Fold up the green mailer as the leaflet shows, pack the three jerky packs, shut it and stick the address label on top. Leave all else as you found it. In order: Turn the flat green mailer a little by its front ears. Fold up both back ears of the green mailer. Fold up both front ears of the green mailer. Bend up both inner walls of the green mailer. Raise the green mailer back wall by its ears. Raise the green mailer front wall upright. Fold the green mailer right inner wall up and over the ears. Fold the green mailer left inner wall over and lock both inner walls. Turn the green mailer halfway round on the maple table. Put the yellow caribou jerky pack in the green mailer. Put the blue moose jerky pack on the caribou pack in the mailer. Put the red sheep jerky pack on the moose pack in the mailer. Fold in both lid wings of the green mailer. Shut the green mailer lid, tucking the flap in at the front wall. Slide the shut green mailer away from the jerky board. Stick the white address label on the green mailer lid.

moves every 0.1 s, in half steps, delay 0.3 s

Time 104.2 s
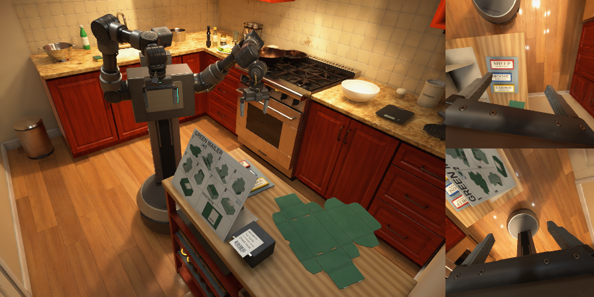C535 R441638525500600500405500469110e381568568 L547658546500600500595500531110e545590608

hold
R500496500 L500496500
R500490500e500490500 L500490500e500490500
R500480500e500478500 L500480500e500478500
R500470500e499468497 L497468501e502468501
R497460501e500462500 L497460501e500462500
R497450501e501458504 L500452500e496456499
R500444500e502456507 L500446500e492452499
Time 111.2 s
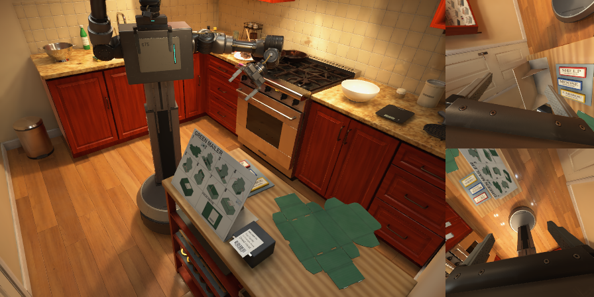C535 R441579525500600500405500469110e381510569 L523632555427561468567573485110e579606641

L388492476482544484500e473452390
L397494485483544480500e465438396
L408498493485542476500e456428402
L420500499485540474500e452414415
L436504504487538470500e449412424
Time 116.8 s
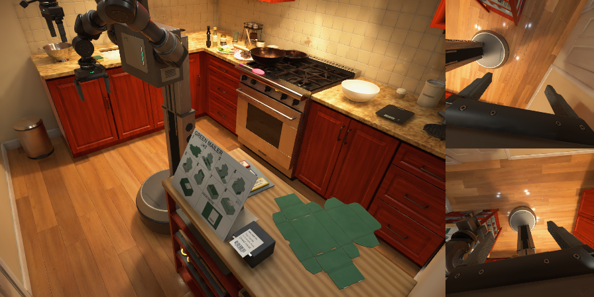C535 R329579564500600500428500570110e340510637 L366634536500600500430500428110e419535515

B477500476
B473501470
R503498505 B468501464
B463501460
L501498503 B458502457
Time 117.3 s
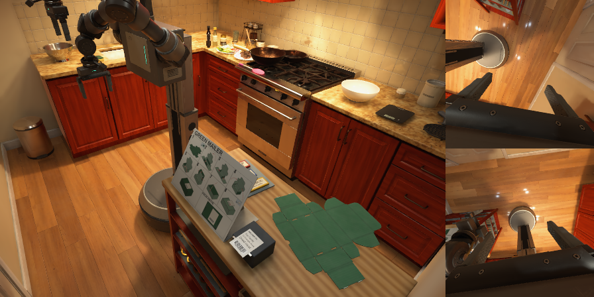C535 R330580573500600500432500573110e345510646 L366634544500600500427500432110e418535520

B454502451
B449502446
R503498505 B446503443
B443503439
L500500500 B439504436
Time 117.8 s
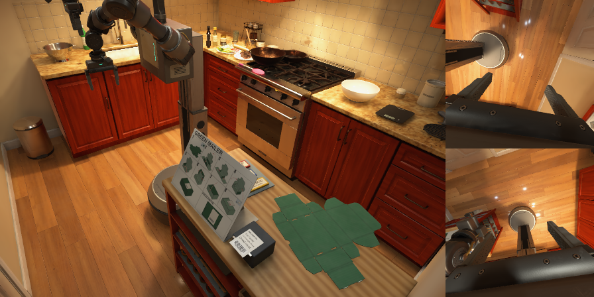C535 R336580600500600500444500583110e362510670 L367634566500600500417500444110e415535534

B436504433
B434504429
B430505427
B429505425
B427505423
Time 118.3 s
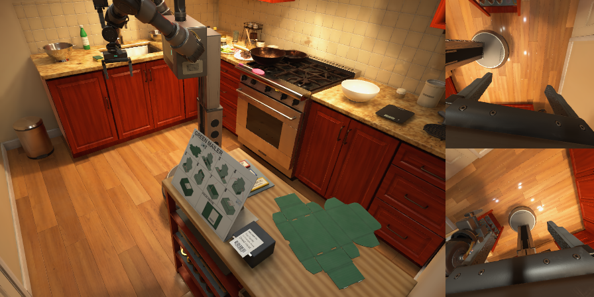C535 R354580639500600500464500593110e395510701 L376634599500600500407500464110e415535557

B425506421
B424506419
B423506419
B422506419
B422506419
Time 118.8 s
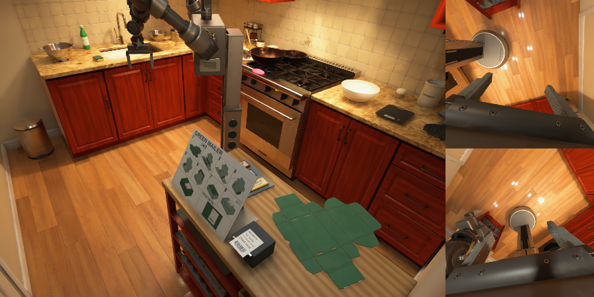C535 R391579684500600500494500600110e454510732 L400634639500600500400500495110e425535589

B422506418
R503498497 B424506420
B424506420
B425506422
L501500498 B427506424
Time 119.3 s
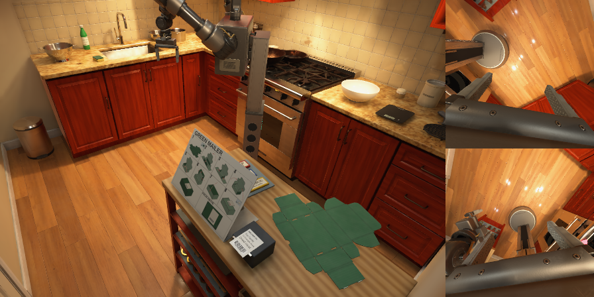C535 R434579712500600500521500598110e502510740 L430633666500600500402500522110e439535609

B429506426
B431506428
B434505432
L497500497 B436505435
R495500496 B439505437
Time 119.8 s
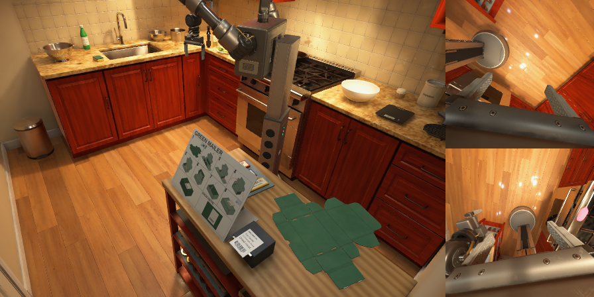C535 R487579728500600500549500587110e560510735 L469634685500600500413500549110e462535628

B442504440
B445504446
B450503451
B454503455
R494502500 B457503459
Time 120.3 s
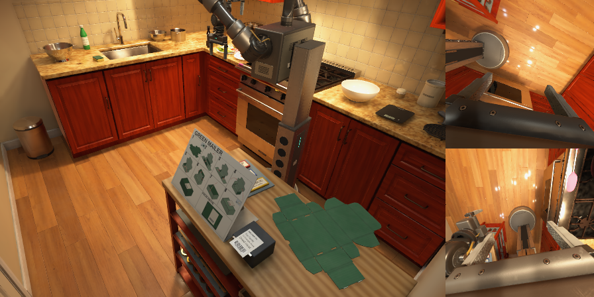C535 R537579728500600500571500571110e613510714 L509633692500600500429500571110e488535640

L496502499 B462502464
B467502471
B472501476
B477501481
B481501486
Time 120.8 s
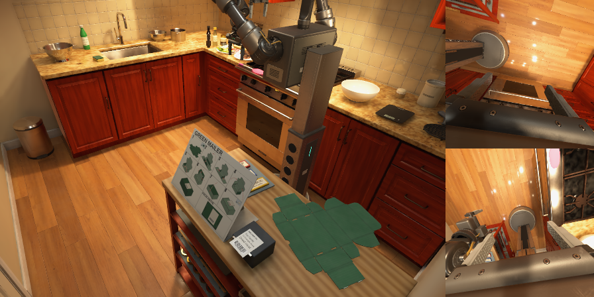C535 R566579722500600500581500559110e636510699 L532633691500600500442500581110e502535643

R493500502 B486501489
R496500501 L497500501 B491500494
hold
hold
hold
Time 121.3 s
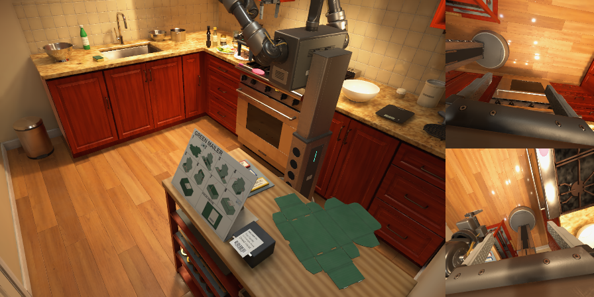C535 R581579716500600500586500552110e648510687 L545634687500600500448500586110e510535642

hold
hold
hold
hold
hold
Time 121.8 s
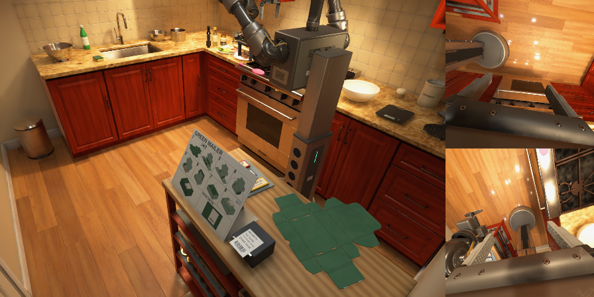C535 R580579716500600500586500552110e648510687 L545634687500600500449500586110e510535642

hold
hold
B494500506
B484500517
B471499533
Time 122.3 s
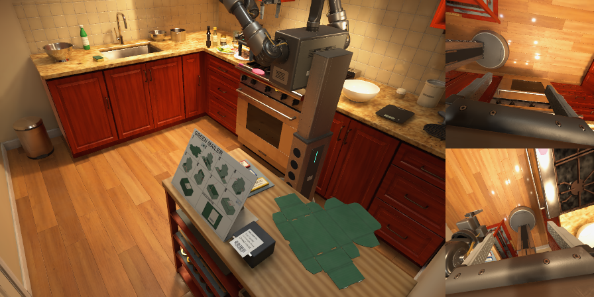C535 R581579716500600500586500551110e649510686 L545634687500600500449500586110e510535642

R504494487 B459498549
R502494480 L502494482 B449497560
B442496567
R501498492 B436495573
B433494574
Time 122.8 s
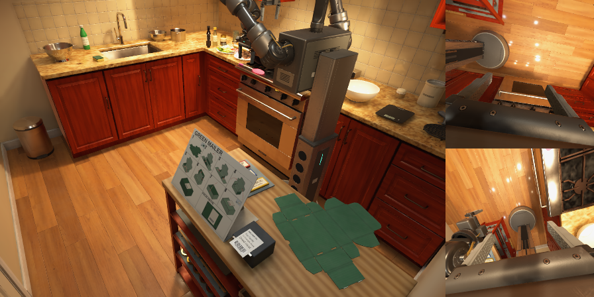C535 R580580705500600499582500557110e649510679 L546634674500600499443501582110e515535624

B435495570
B438495565
B441495561
R501500504 B451496551
B461497538
